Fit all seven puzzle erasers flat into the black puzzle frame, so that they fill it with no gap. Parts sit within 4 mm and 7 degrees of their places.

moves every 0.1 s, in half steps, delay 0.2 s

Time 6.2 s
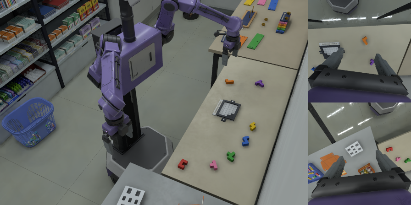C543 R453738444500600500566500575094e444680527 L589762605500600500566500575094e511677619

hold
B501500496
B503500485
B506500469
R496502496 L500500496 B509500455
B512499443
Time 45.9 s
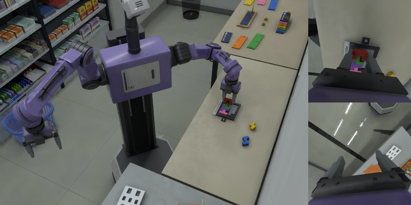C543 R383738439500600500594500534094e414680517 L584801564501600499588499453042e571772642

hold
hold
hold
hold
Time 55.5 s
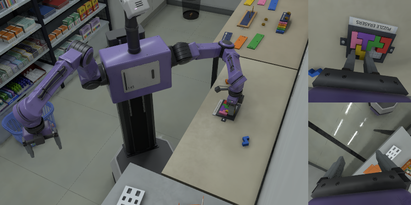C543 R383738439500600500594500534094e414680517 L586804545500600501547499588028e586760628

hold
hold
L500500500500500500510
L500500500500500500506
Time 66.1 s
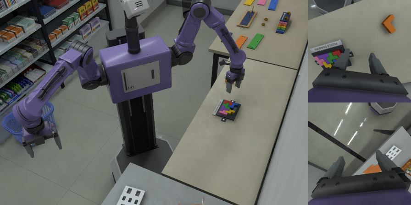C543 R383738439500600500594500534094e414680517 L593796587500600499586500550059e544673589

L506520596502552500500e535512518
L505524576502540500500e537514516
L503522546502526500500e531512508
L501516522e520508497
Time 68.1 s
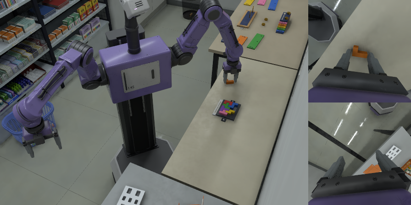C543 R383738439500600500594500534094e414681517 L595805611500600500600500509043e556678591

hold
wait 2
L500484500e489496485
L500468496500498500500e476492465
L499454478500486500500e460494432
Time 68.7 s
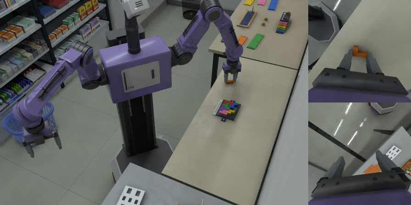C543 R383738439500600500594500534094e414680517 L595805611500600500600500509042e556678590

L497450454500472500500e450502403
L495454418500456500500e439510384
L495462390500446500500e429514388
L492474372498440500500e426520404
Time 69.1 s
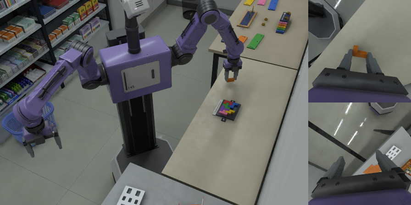C543 R383738439500600500594500534094e414680517 L594797606500600500598500520042e547678574

L490486366498438500500
L490496366498436502500
L492504366498436502500
L494512370498438500500
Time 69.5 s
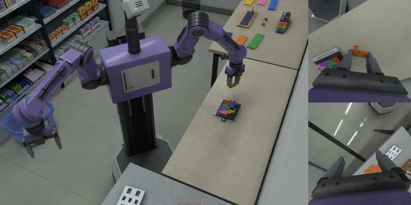C543 R383738439500600500594500534094e414680517 L593793583501600501584499554042e534682558

L492518378498442500500
L494522400498452500500e487518477
L495524426496464500500e501508492
L499518458496478500500e510500501
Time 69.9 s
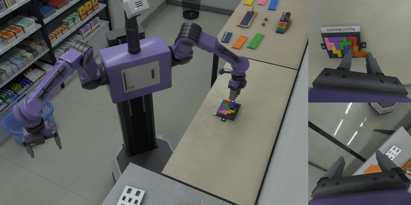C543 R383738439500600500594500534094e414680517 L592795560500600501558499582042e527687549

L501512484e510500501
Le506498502
L500502500
hold
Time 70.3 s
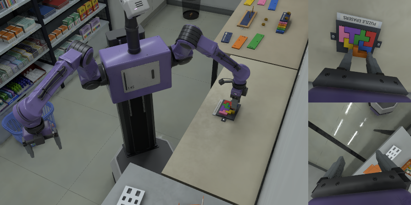C543 R383738439500600500594500534094e414680517 L591798553500600500547500588042e529688549

hold
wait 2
L500500500
L500502500
L500506498
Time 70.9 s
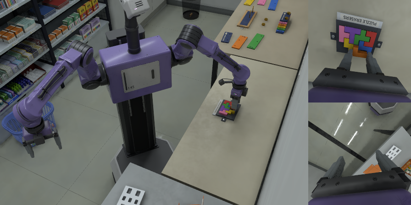C543 R383738439500600500594500534094e414680517 L591798553500600500547500588042e529688549

L500510500
L500514500
L500514500
L500514500
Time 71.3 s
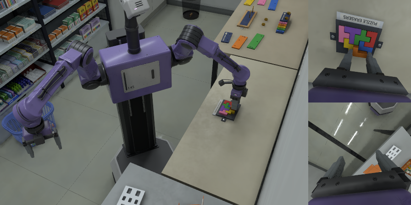C543 R383738439500600500594500534094e414680517 L591800553500600500547500588042e530688549

L500512500
L500510500
hold
hold
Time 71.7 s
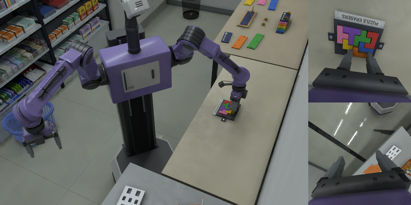C543 R383738439500600500594500534094e414680517 L591802553500600500547500588042e532689548

hold
L500500500500500500511
hold
hold
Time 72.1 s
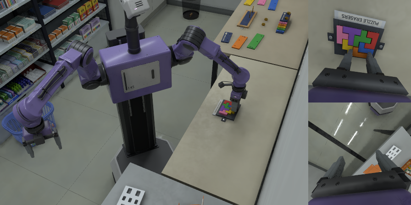C543 R383738439500600500594500534094e414680517 L591803553500600500547500588054e532689548

hold
L500496500
L498482500
L500466504500500500503
L503450514
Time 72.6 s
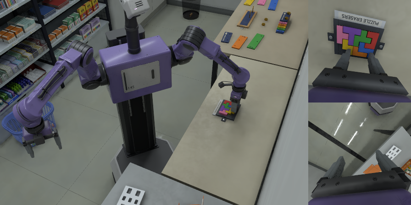C543 R383738439500600500594500534094e414680517 L591802553500600500547500588053e531689549

L508442530500500500514
L517434553e484478525
L527434574500498500508
L532444592
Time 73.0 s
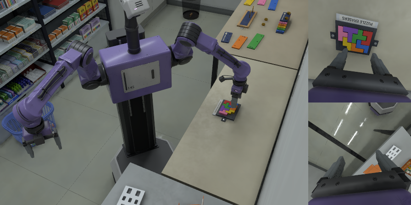C543 R383738439500600500594500534094e414680517 L593792557500600499547501588070e527685553

L534458600502500500500
L532472598
L529482586
L522490567
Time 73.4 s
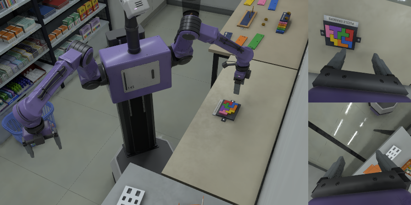C543 R383738439500600500594500534094e414680517 L599783574500600499546501589078e531681559

L515494545
L507498524
hold
hold
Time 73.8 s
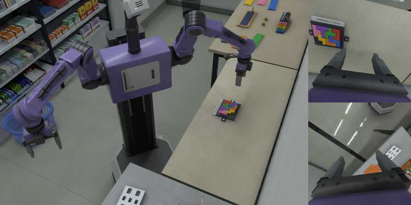C543 R383738439500600500594500534094e414680517 L602781584500600500546500589078e536679563

hold
hold
hold
hold
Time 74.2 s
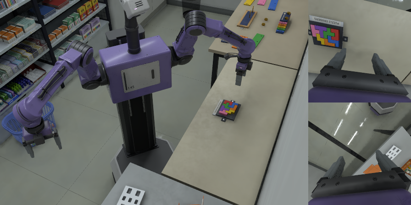C543 R383738439500600500594500534094e414680517 L602781584500600500546500589078e536679563

hold
hold
hold
hold
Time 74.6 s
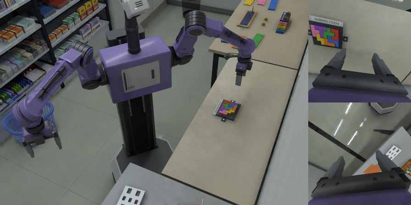C543 R383738439500600500594500534094e414680517 L602781584500600500546500589078e536679563

hold
hold
hold
hold
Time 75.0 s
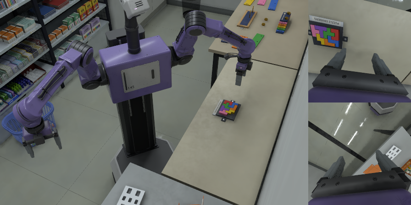C543 R383738439500600500594500534094e414680517 L602781584500600500546500589078e536679563

done
